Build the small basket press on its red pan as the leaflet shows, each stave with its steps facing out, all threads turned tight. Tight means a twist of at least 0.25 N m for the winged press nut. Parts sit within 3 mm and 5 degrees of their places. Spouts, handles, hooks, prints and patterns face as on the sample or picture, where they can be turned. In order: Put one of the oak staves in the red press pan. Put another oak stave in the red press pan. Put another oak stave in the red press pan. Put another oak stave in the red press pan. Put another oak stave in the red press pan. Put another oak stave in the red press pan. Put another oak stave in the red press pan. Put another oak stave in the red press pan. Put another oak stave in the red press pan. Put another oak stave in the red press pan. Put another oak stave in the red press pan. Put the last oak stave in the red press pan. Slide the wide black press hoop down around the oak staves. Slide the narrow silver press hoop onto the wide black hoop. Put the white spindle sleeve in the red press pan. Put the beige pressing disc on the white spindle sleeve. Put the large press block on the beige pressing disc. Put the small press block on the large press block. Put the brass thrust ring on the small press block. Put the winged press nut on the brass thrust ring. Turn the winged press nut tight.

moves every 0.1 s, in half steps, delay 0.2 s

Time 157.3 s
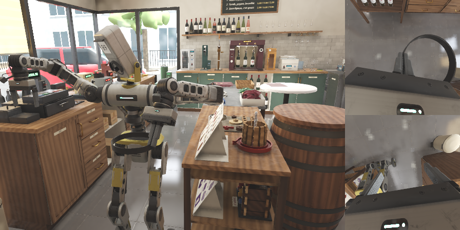C515 R314561539500600500402500520110e324520614 L478572435474583450412500547003e542546515

B561500504
B557501504
B551501503
B545500502
B539500502
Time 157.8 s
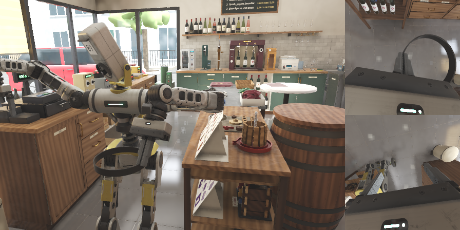C515 R309561504500600500402500519110e316520577 L474572402475583450411500545003e537546483

B531500502
B523500502
B515500501
B507500501
B502500502
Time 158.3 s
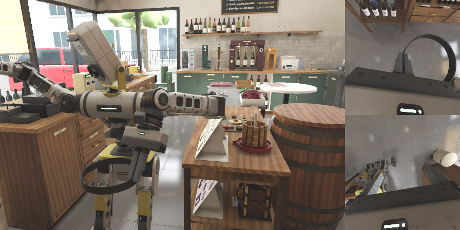C515 R306561485500600500402500518110e313520557 L471572385475583450411500545003e534546464

B502500505
B504500510
B507500516
B509500520
R502500498 L502498500 B511500524
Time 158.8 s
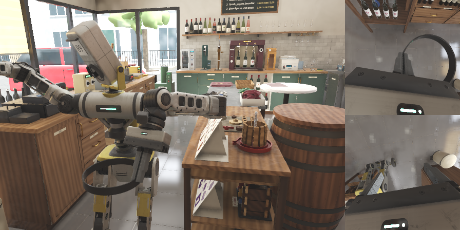C515 R307561481500600500401500516110e312520552 L474572384476582449410500543003e534546463

B512500529
B514500534
B516501538
L500500502 B518501542
B520501546
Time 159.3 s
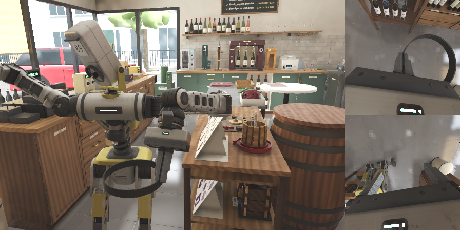C515 R313561461500600500400500505110e310520534 L490572383482582446405500533003e541546468

B521501550
B522501554
B524501557
L502498500500498502500 B526501561
R502500498 B527502564
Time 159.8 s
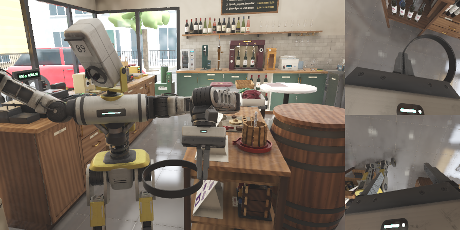C515 R329561428500600500401500486110e312520501 L518572386492582444401500514003e551546478

B528502567
B529502570
B531502573
B532502575
L500500502 B532502577
